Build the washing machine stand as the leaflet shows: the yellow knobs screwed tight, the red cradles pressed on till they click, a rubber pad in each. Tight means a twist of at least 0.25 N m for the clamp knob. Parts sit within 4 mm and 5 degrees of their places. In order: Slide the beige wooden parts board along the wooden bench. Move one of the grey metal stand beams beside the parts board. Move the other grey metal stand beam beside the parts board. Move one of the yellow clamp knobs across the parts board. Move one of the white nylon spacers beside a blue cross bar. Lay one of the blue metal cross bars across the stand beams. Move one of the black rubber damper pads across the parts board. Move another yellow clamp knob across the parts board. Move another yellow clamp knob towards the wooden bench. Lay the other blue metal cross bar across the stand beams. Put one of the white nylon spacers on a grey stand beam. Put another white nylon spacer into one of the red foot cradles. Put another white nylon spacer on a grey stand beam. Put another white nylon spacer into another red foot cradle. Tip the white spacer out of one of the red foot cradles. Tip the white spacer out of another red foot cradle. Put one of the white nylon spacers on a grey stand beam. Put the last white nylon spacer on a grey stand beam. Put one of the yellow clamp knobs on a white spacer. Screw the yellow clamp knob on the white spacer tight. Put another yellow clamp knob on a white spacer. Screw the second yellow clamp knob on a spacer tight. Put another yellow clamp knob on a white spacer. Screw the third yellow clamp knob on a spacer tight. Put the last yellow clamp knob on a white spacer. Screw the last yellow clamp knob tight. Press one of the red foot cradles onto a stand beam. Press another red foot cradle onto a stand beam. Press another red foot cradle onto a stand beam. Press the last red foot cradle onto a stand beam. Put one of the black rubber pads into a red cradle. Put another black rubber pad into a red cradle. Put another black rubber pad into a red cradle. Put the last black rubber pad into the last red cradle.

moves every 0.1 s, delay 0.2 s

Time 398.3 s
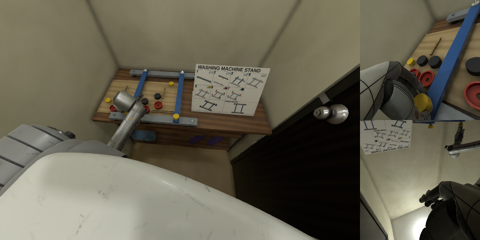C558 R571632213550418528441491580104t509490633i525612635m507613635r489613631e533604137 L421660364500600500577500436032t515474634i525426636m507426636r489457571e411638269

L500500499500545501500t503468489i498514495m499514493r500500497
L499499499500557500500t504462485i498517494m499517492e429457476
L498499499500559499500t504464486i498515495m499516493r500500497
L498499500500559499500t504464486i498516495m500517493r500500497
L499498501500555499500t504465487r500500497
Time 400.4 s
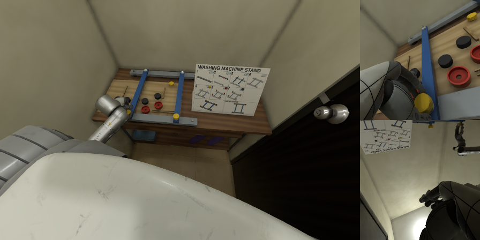C558 R571632213550418528441491580104t509490633i525612635m507613635r489613631e533604137 L421659364501600501535500406040t514478634i526423635m507421636r489456566e393628262

Lt500499500
Lr500500501
L500499500500500501500
hold
L501500500t500498500i500502500m500502500
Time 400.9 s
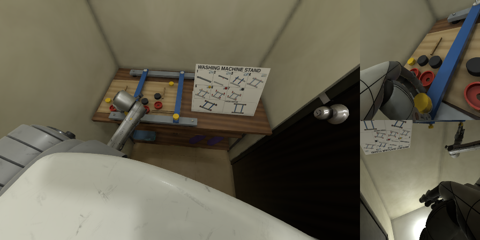C558 R571632213550418528441491580104t509490633i525612635m507613635r489613631e533604137 L421660363500600500578500437039t514477634i526422635m506422636r489457571e411638269

L501500500500501500500t501495500i500505500m500505500
L500500500500502500500m500506500
L500499500500502500500t501495500i500505500m500502500
L501499500500506500500t500493498i499503499m500504498
L501500500500525500500t502476493i498511497m500511495r500500497e468486486
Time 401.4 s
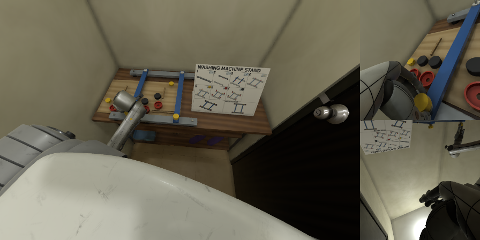C558 R571632213550418528441491580104t509490633i525612635m507613635r489613631e533604137 L421660364499600500577501436032t515474634i526426636m506425636r489457571e411638269

L500500500499545500500t504463485i498518494m500518492
L500499499500556500500t505459483i498520494m500520492r500500497
L500499500500559499500t505459482i498520493m499520492r500500497e428445484
L501499500500559499500t505460483r500500497
L501498500500555499500t504462485i497519494m499518493r500500497
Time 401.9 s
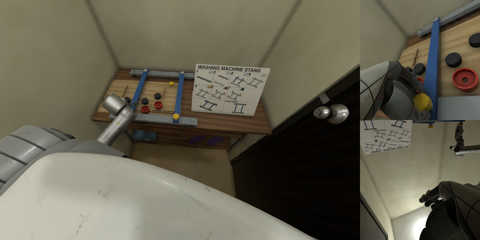C558 R571632213549418528441491580104t509490633i525612635m507613635r489613631e533604138 L421660364498600500533500406028t515471634i526428635m507427635r489457568e392628263

L501498500500535499500t503466487i497517495m500516494r500499497
Lt503469489i498515496m500514495r500499497
L501498501500502499500t502472490i498513496m500513495r500499497
Lt502474492m500512496
Lt502476492i498511497m500511496r500499498
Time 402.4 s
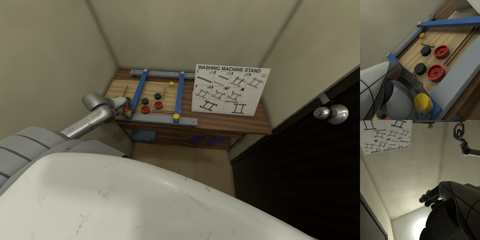C558 R571632213549418528441491580104t509490633i525612635m507613635r489613631e534604137 L422660363499600500462499408028t515472634i526428635m506427635r489456563e368603265

Lt501482495i499508498m500508497r500499499
Lt500494498i500503499m500503499r500500501
L501499500500499500500t500499500i500499500m500499500
L501499500500498500500t500500499
L501499500500494500500t500499500i500499500m500499500
L501499500500475500500t500500499i500499500m500499500
